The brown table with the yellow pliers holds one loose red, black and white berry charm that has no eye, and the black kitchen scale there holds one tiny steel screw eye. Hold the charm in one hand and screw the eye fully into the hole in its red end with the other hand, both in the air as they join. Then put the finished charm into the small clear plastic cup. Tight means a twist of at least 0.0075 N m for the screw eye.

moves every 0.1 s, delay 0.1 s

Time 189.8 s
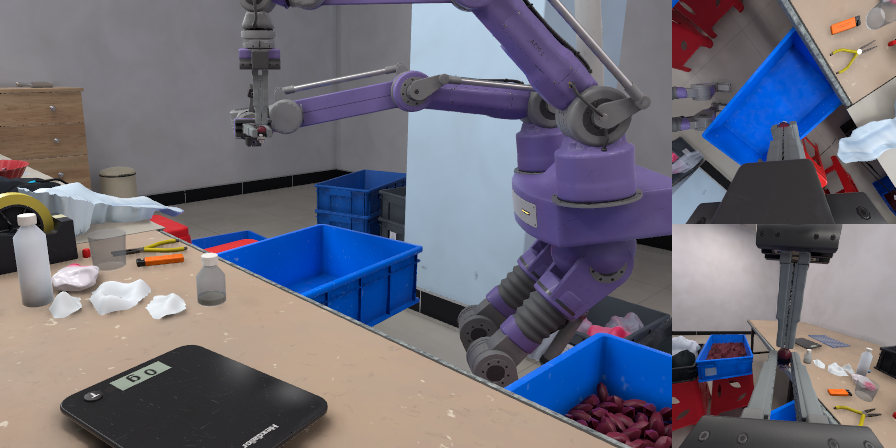C515 R463534554527500404404498473018e548515622 L462529556500600500400500507000e566462545

L501500500500558500500
L501500500500558500500
L501500500500558499500
L500500501500558499500
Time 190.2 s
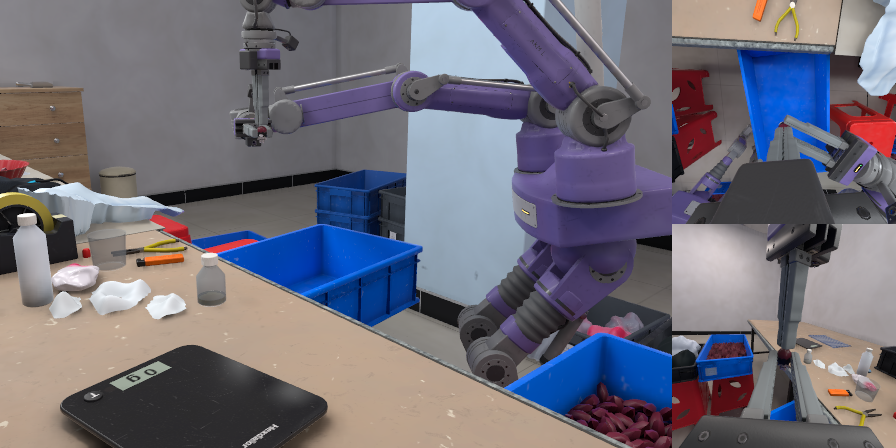C515 R463534554528500404404498472018e548515622 L462529555499600500441500581000e566462545

L500501501500558500500
L501501500500557500500
L501500500500557499500
L501500500500558499500
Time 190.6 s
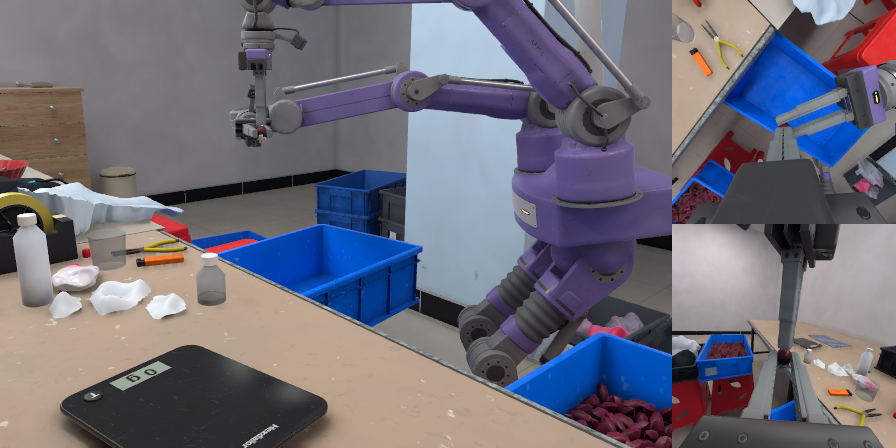C515 R463534554528500404404498472018e548515622 L462529556500600500535500594000e566462546

L500500500500558500500
L500500500500558500500
L501500500500558500500
L501501500500557500500
